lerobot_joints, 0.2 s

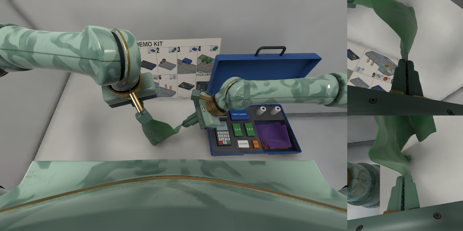R joints 73 46 -103 124 89 -47 -11, 302 -50 200, -8 60 -79, 99 15 1, 2. L joints 84 31 -84 137 121 -128 -14, 310 104 322, 20 5 -98, -27 96 -1, 1. Torso joints 453. Base. Head 0 63. Camera 96 0 670, 45 0 -89, 0 -100 0
{"right_j1.pos": 72.6, "right_j2.pos": 45.9, "right_j3.pos": -102.5, "right_j4.pos": 123.7, "right_j5.pos": 89.0, "right_j6.pos": -47.3, "right_j7.pos": -11.4, "right_grip.pos": 2, "left_j1.pos": 83.9, "left_j2.pos": 30.9, "left_j3.pos": -83.8, "left_j4.pos": 137.1, "left_j5.pos": 121.3, "left_j6.pos": -128.2, "left_j7.pos": -14.3, "left_grip.pos": 1, "t1.pos": 453.4, "forward.pos": 0.0, "left.pos": 0.0, "turn_left.pos": 0.0, "pan.pos": -0.1, "tilt.pos": 63.0}

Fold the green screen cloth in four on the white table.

{"right_j1.pos": 75.7, "right_j2.pos": 46.5, "right_j3.pos": -103.4, "right_j4.pos": 127.0, "right_j5.pos": 87.5, "right_j6.pos": -52.4, "right_j7.pos": -3.3, "right_grip.pos": 0, "left_j1.pos": 85.5, "left_j2.pos": 30.5, "left_j3.pos": -86.1, "left_j4.pos": 136.5, "left_j5.pos": 122.0, "left_j6.pos": -125.8, "left_j7.pos": -6.7, "left_grip.pos": 0, "t1.pos": 453.4, "forward.pos": -0.1, "left.pos": 0.1, "turn_left.pos": 0.0, "pan.pos": -0.1, "tilt.pos": 63.0}
